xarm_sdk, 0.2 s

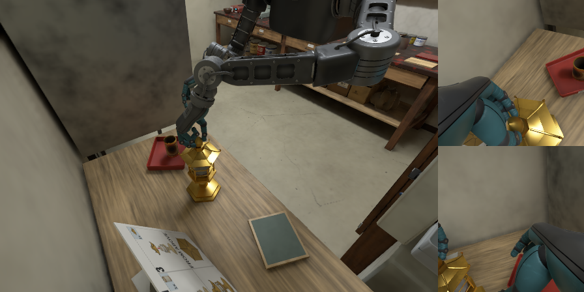R 533 -8 266, 30 64 -71, 90 -44 -1, 42, tips 15 8 124, 15 85 126, 7 44 74, -10 40 66. L 628 175 255, -25 9 -96, -93 26 26, 22, tips 15 -28 124, 23 -65 126, 6 -64 125, -10 -43 56. Camera 847 652 690, -40 -63 -66, -84 55 -2
right.set_servo_cartesian([533.4, -8.4, 265.6, -179.5, -44.8, 63.9])
right.set_gripper_position(370)
right.move_thumb(15.1, 7.7, 124.5)
right.move_index(14.8, 85.3, 125.8)
right.move_middle(6.6, 43.8, 74.1)
right.move_ring(-9.9, 40.4, 66.2)
left.set_servo_cartesian([627.9, 175.4, 255.3, 164.7, 0.9, -105.8])
left.set_gripper_position(190)
left.move_thumb(14.5, -28.1, 124.3)
left.move_index(23.5, -64.7, 125.7)
left.move_middle(6.4, -64.4, 125.3)
left.move_ring(-10.0, -42.6, 55.8)

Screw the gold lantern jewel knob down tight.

right.set_servo_cartesian([533.7, -9.0, 265.8, -179.6, -44.8, 63.9])
right.set_gripper_position(372)
right.move_thumb(15.0, 7.8, 124.5)
right.move_middle(6.7, 43.8, 74.2)
right.move_ring(-9.9, 40.4, 66.3)
left.set_servo_cartesian([627.5, 173.0, 255.3, 164.4, 0.5, -131.8])
left.set_gripper_position(60)
left.move_thumb(16.9, -41.2, 121.1)
left.move_index(22.7, -58.6, 123.6)
left.move_middle(6.4, -59.0, 123.0)
left.move_ring(-10.0, -42.7, 55.7)
